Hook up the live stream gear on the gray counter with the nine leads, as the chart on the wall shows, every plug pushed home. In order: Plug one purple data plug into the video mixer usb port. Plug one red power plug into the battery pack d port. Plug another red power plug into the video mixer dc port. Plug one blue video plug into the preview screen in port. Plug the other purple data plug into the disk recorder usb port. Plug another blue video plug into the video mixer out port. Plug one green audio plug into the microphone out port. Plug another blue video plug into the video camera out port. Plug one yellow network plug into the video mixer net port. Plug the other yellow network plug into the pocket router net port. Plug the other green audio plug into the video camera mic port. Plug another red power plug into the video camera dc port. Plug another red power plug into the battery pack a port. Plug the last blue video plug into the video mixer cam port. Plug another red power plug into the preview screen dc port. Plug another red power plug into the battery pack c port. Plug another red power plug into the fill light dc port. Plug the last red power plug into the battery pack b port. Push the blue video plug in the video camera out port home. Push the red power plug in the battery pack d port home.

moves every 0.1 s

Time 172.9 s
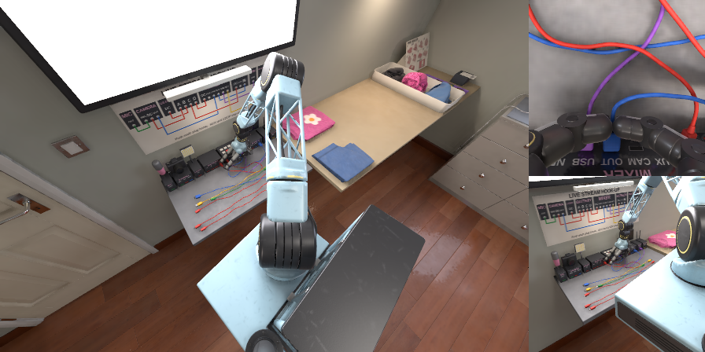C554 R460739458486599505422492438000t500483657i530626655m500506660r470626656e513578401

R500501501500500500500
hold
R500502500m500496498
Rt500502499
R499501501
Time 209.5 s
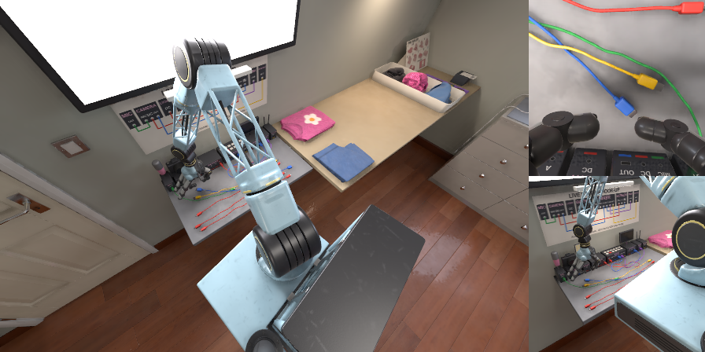C554 R407726397498600498424498435031t500472657i530625657m500527660r470624658e460556375

R500512502499474501500
R499512502498470502500m500495500
R499511501498468502500m500495500
R500512502498468502500
R500512501498468502500t500499500m500499500
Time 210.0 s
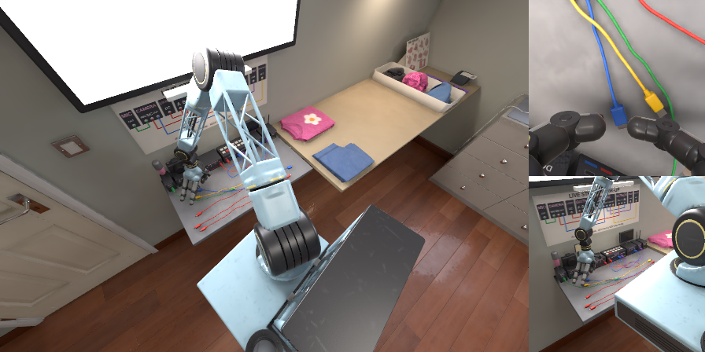C554 R407732398498600495468494406019t500477658i530625657m500520660r470624658e467565384

R500512500498469501500t500501499i500496503m500496498r500499501
R500511501498473501500t500501500i500501500m500499500r500501499
R500511501498477501500t500501499i500500501m500497499r500500499
R500516500499484500500t500501500i500502498m500501501r500501499
R500519500500491500500r500503497
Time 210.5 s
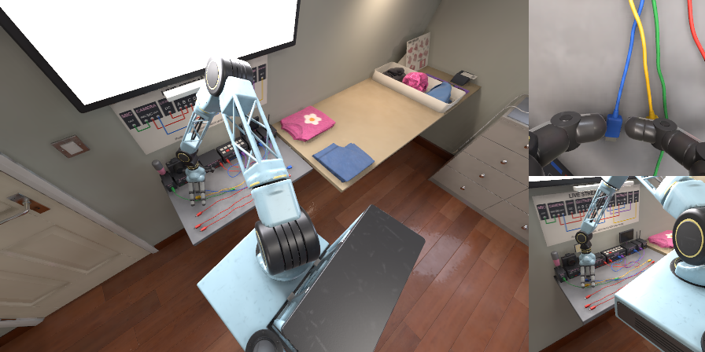C554 R407739398501600491508491401017t500478657i530623658m500518659r470621660e472575392

R499515499500496500500
R500506501r500504496
Ri500503497
Ri500503497
Ri500503497r500503497
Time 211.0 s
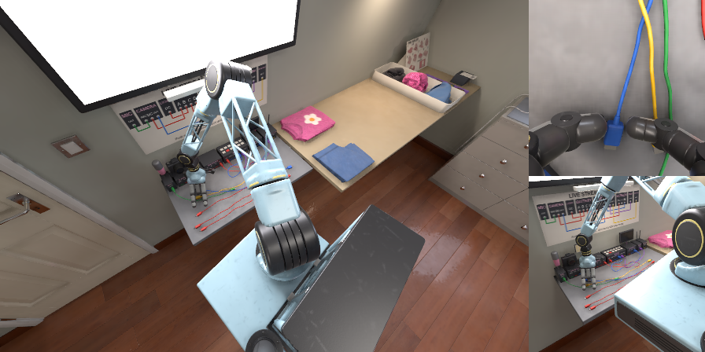C554 R407742398501600491510491401017t500478657i530618663m500519660r470622660e471578393

R501501499i500503497r500503497
R501503499500501500500i500503497
R500505498
R500506498i500505496
R500506499r500503497
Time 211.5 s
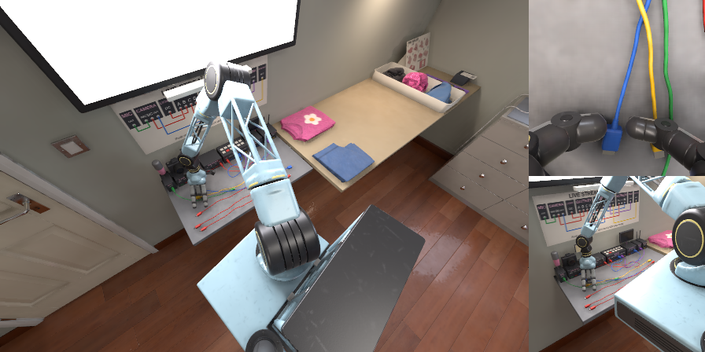C554 R407744398501600491509491401017t500478657i530617664m500519660r470621661e470579393

R500506500
R500506500i500505496
Ri500504496r500503497
R500500500t500500501
Ri500504496r500503497
Ri500503497r500503497
Rt500500501r500506494
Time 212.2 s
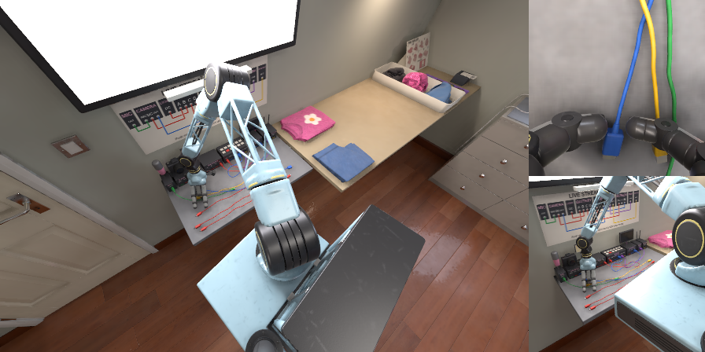C554 R407745398501600492509492401017t500479657i530620661m500519660r470618663e470580393

hold
Ri500503497
Rt500501501i500505496m500499500
Rt500504500m500495500
R500500499t500505500
Rm500495500
Rt500504500m500495500
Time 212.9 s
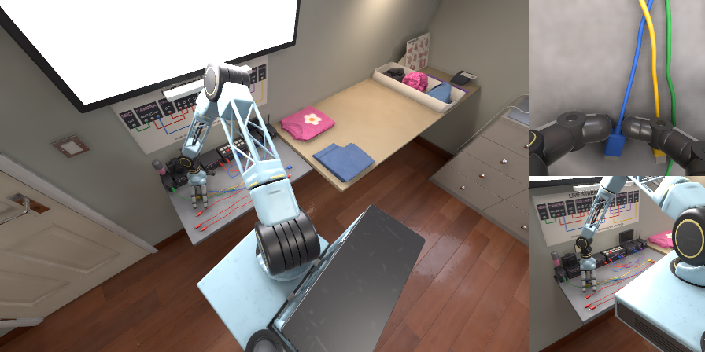C554 R407745398501600492509492401007t500483658i530623659m500514660r470619662e470580393

Rm500495500
Rt500503500m500495500
Rt500504500m500495500
Rt500504500m500501500
Rt500504500
Rt500502498i500501499m500494497r500505496
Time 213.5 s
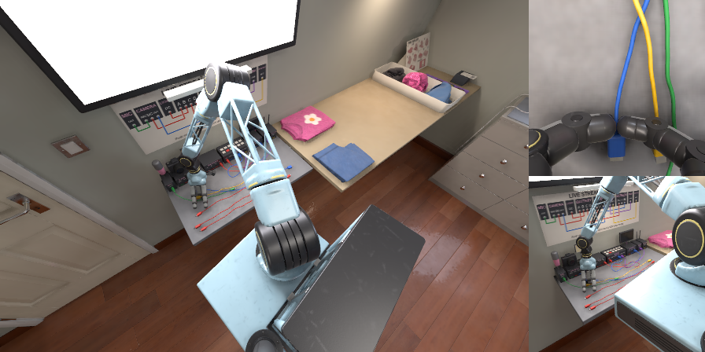C554 R407745398501600492509491401001t500487658i530623659m500511660r470619662e470580393

Ri500499501r500503497
Rt500501498i500498502r500501499
Ri500498502
Rr500501499
Ri500498501
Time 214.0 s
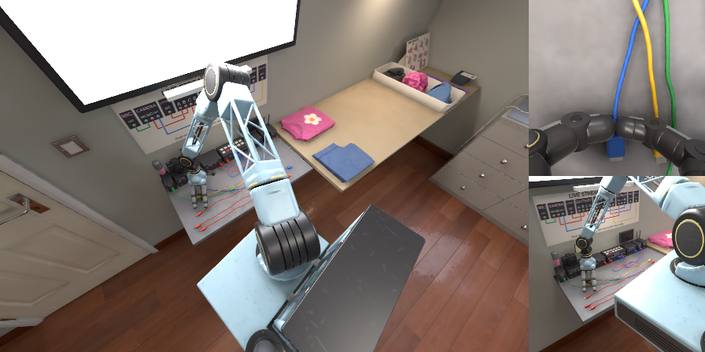C554 R407745398501600491509491401000t500486658i530620661m500509660r470617664e470580393

Rr500502498
hold
Ri500504497r500504497
Ri500504497r500504497
hold
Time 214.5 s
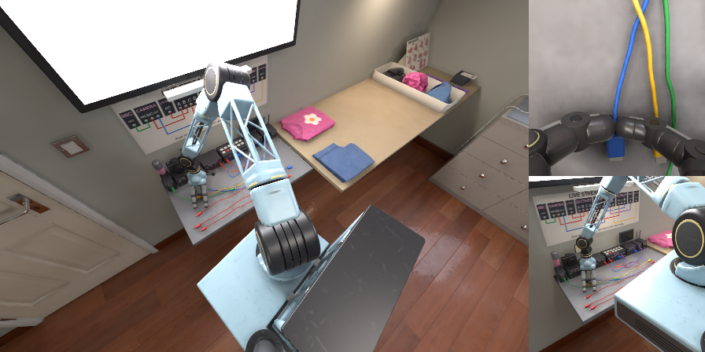C554 R407745398501600491509491401000t500486658i530617664m500509660r470617664e470580393

Ri500504497r500504497
Ri500504497r500504497
hold
hold
hold
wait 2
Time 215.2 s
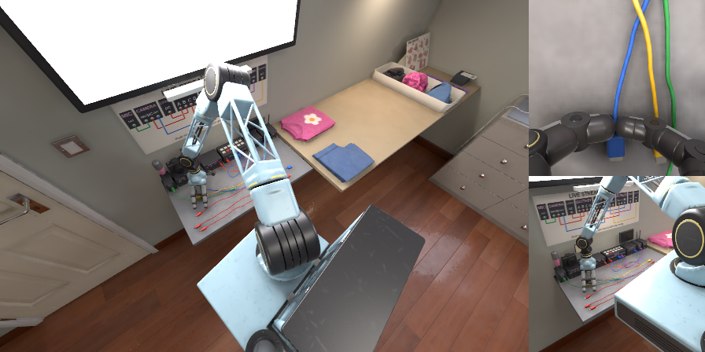C554 R407745398501600491509491401000t500486658i530622660m500509660r470622660e470580393

R502486501
R503471501500501500500
R503458501500503500500
R502457499500506500500
R498461500500513500500
